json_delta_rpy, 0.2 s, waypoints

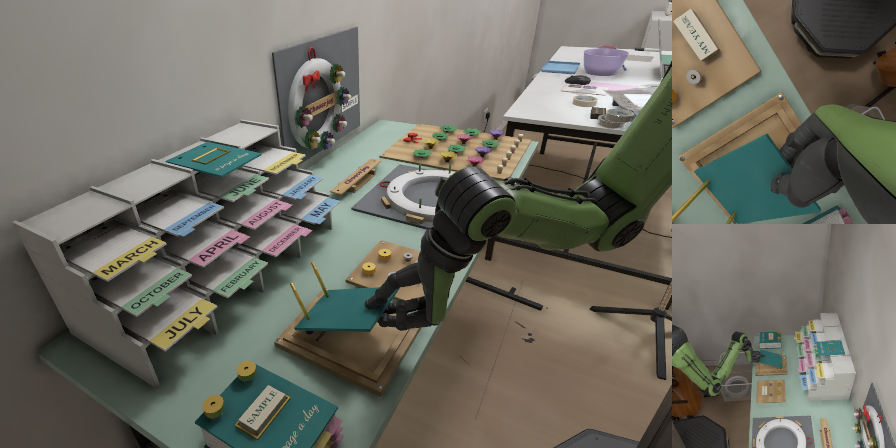R 497 -301 77, 73 -47 -50, -41 28 -87, 0, tips 16 39 123, 24 53 125, 6 51 124, -10 43 56. Base. Camera 723 110 518, -32 -78 -53, -91 41 -5

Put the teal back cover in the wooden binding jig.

{"arm": {"position": {"x": 4.1, "y": -3.6, "z": -11.2}, "rotation": {"roll": 0.5, "pitch": 2.0, "yaw": -1.5}, "thumb": {"thumb_x": 9.0, "thumb_y": 52.3, "thumb_z": -41.9}, "index": {"index_x": -8.1, "index_y": -30.5, "index_z": -19.3}, "middle": {"middle_x": -2.1, "middle_y": -24.0, "middle_z": -17.0}, "ring": {"ring_x": 0.0, "ring_y": -0.4, "ring_z": 0.4}}, "base": {"forward": 0.2, "left": 0.0, "turn_left": 0.0}}
